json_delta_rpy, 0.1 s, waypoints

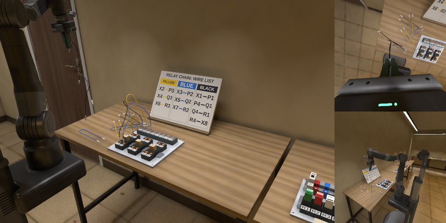R 408 201 492, 8 3 -100, 34 -94 0, 5. Base. Camera -372 -1022 677, 73 56 -39, 59 -80 -5

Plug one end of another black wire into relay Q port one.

{"arm": {"position": {"x": 0.1, "y": 0.2, "z": -0.5}, "rotation": {"roll": -0.3, "pitch": 0.4, "yaw": -0.3}, "grip": 0.00}, "base": {"forward": 0.0, "left": -0.2, "turn_left": 0.0}}
